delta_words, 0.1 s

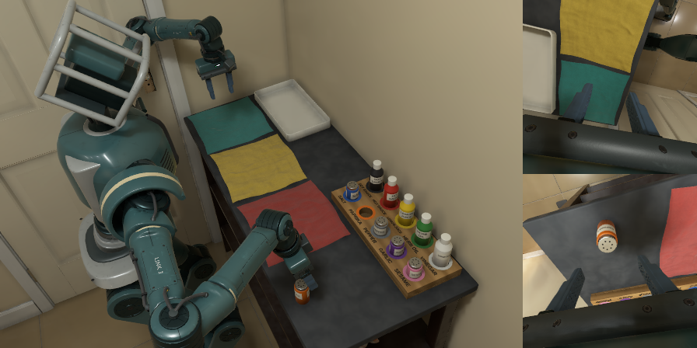R -4 977 676, 26 96 10, -38 0 93, 79. L -216 841 1261, 1 100 0, -92 1 -39, 50. Base. Camera 1897, -8 69 72, 99 11 0

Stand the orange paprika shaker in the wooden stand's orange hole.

R left 6 down 11 near 2 ccw 1 close 3 L right 0 B500500500
